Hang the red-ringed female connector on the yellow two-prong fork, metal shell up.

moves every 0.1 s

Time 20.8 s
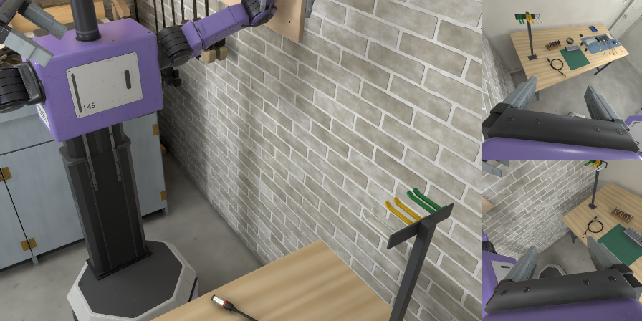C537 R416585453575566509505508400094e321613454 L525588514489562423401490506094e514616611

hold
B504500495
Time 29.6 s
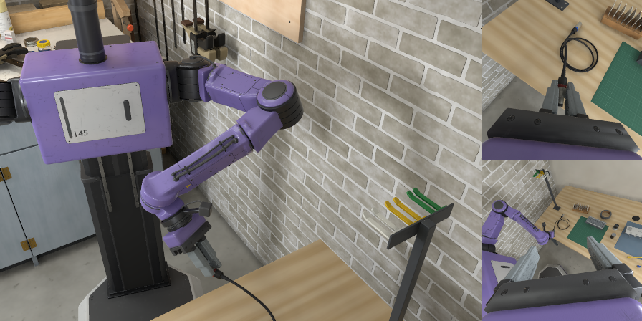C537 R391585417574566483470508405094e303613451 L485708427554577465446500416017e522631483

L506491496496496504500
L512483492493493507500
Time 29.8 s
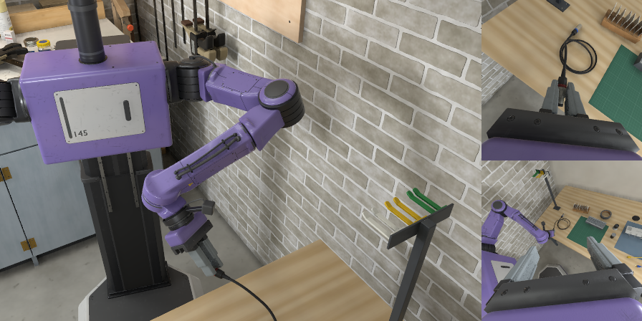C537 R391585417574565483470508405094e303613451 L486706426553577464448496414017e523631484

L517476489491490509500
L521470487488487511500
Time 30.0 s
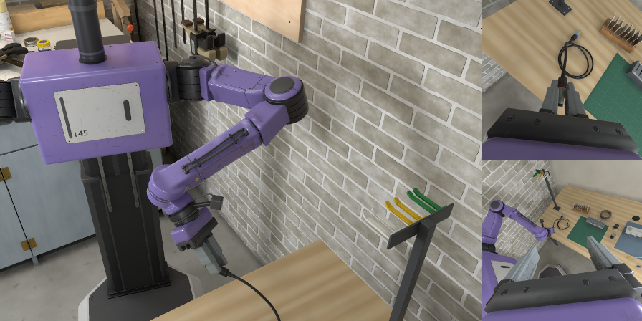C537 R391585417574565483470508405094e303613451 L489701424550578463455488412017e526630488

L522468486487486512500
L522467487487486512500
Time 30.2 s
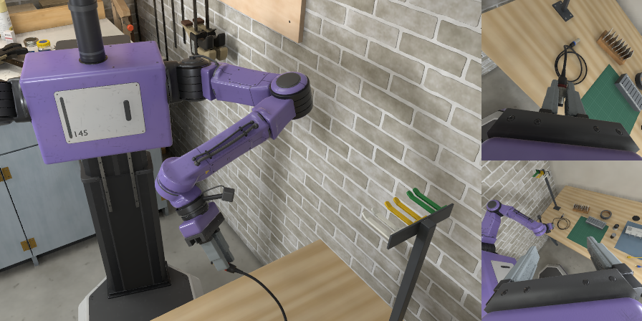C537 R391585417574565483470508405094e303613451 L493695421547579461464477409017e530630492

L522466487487486512500
L522466488488485513500
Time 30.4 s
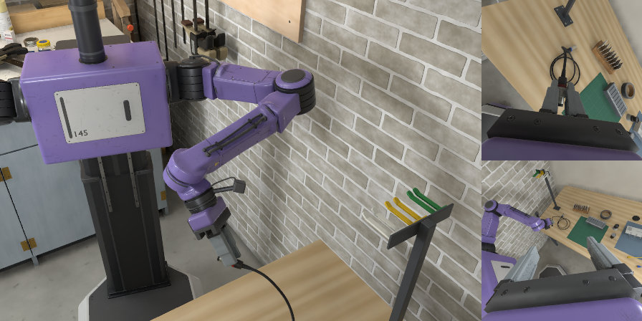C537 R391585417574565483470508405094e303613451 L497689419545580459474468409017e532630497

L523466489488485513500
L523465490488485513500
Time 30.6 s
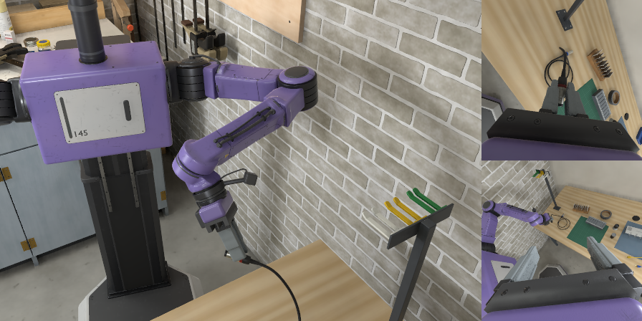C537 R391585417574565483470508405094e303613451 L501683417542580458486459410017e534630501

L523465491488485513500
L522465491488486514500
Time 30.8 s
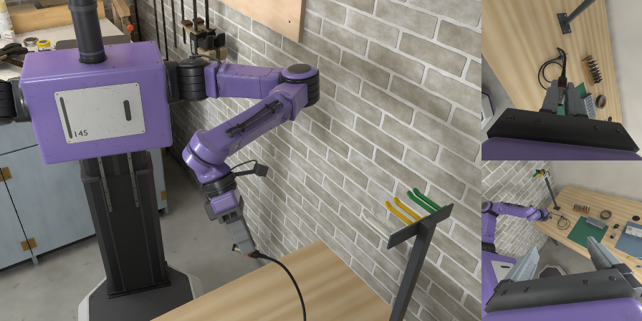C537 R391585417574566483470508405094e303613451 L505677415539580455498452412017e536630504

L523465492489486514500
L523465493489486514500
